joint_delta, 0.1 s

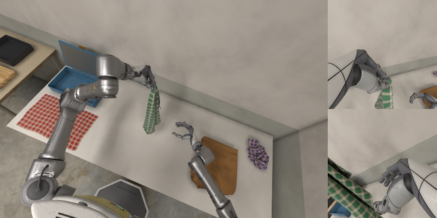R joints 30 70 -38 123 70 -15 81, 615 -177 1092, 0 95 -31, 100 0 0, 48, tips 13 19 135, 25 83 136, 6 83 135, -11 84 132. L joints 83 37 -23 108 68 -100 86, 635 15 1393, -1 -57 -82, -100 1 0, 0, tips 17 -44 135, 24 -56 136, 6 -53 135, -11 -51 132. Torso joints 755. Base. Camera 222 -115 1982, 48 6 -87, 35 -93 14

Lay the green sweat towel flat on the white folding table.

R552487501483514466517497t500503500i500498500m500498500r500497500 L500500500499500500499500t503476490i497514494m500506497r500500500 B500500500
